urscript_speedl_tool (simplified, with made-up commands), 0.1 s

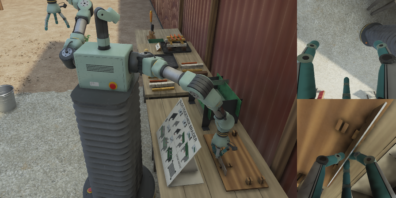R 375 1040 1006, 0 100 0, -100 0 -9, 11, tips 0 -14 146, 12 7 146, -12 7 146. L -638 523 1727, 0 100 0, 98 0 -19, 142, tips 0 82 147, 71 -41 147, -71 -41 147. Base. Camera 1075, -1 55 83, 100 2 0

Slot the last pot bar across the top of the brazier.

right: speedl(in_tool([-0.010, -0.004, 0.005, 0.00, 0.00, 0.00]), a=5)
right: rq_move(247)
right: set_thumb([0.000, 0.017, 0.000])
right: set_index([-0.016, -0.009, 0.000])
right: set_middle([0.018, -0.010, 0.000])
left: speedl(in_tool([0.000, 0.000, 0.000, 0.00, 0.00, 0.00]), a=5)
left: rq_move(0)
left: set_thumb([0.000, 0.000, 0.000])
left: set_index([0.000, 0.000, 0.000])
left: set_middle([0.000, 0.000, 0.000])
set_base([0.000, 0.000, 0.00])
